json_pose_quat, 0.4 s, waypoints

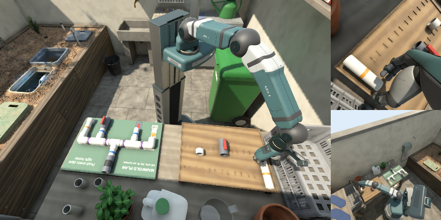R 719 -138 1031, 45 40 -80, -60 -52 -60, 36, tips 15 21 124, 24 72 125, 6 73 125. Base. Camera 584 -638 1732, -46 40 -79, 67 74 -2
{"arm": {"position": [0.719, -0.138, 1.031], "rotation": [0.289, -0.863, 0.394, -0.131], "gripper": 0.036, "thumb": [0.015, 0.021, 0.124], "index": [0.024, 0.072, 0.125], "middle": [0.006, 0.073, 0.125]}, "base": [0.000, 0.000, 0.000]}

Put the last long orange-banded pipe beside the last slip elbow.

{"arm": {"position": [0.733, -0.143, 0.967], "rotation": [0.287, -0.859, 0.403, -0.133]}}
